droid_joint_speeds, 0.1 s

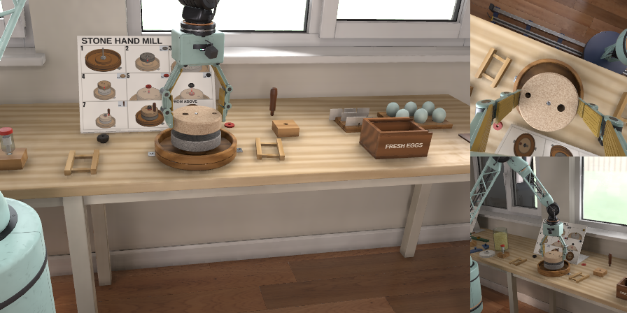R joints 48 28 118 1 35 -62, 464 -478 105, 0 1 -100, -24 97 1, 139. Torso joints 7. Base. Camera -761 -343 586, 88 -18 -43, -18 -98 4

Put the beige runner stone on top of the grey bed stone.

[0.00, 0.03, 0.02, 0.00, -0.05, 0.00, 0.26, 0.000, 0.000, 0.000, 0.00]
